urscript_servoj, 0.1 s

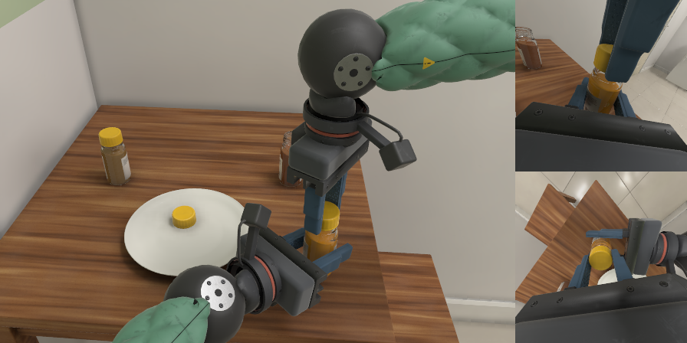R joints 107 53 -108 109 -83 83 -138, 742 -272 887, 0 0 -100, -22 98 0, 38. L joints 70 19 -86 94 131 -18 118, 740 -291 824, 0 -98 -18, -100 0 0, 41. Torso joints 519. Camera 472 75 1266, 61 -53 -59, -66 -76 1
servoj([1.8632, 0.9218, -1.8768, 1.9110, -1.4417, 1.4444, -2.4040]) # right
rq_move(167) # right
servoj([1.2192, 0.3376, -1.4963, 1.6404, 2.2904, -0.3134, 2.0508]) # left
rq_move(159) # left
set_torso([0.519])

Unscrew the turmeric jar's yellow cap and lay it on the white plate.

servoj([1.8520, 0.9236, -1.8586, 1.9112, -1.4444, 1.4539, -2.6815]) # right
rq_move(190) # right
rq_move(252) # left
